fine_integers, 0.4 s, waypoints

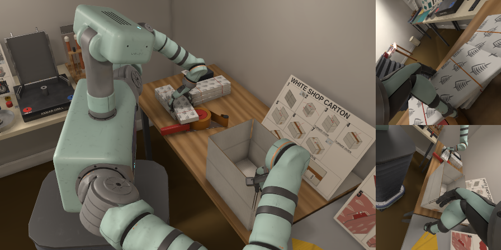R 420 -135 292, 0 -21 -98, 0 98 -21, 53, tips 13 6 104, 18 72 105, 4 72 105. L 246 576 70, 13 2 -99, 95 28 13, 81, tips 12 11 102, 18 -82 106, 3 -82 105. Base. Camera 190 -684 997, 5 77 -64, 100 -7 0
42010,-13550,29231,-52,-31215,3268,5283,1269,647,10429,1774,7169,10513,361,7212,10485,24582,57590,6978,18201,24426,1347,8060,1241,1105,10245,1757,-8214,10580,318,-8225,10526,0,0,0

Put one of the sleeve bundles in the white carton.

42012,-13521,29236,-51,-31217,3268,5254,1276,708,10454,1791,7221,10512,313,7226,10498,24578,57617,7670,18206,24434,1325,6564,1358,-1854,10540,1688,-6349,10753,330,-7060,10508,-1,3,2
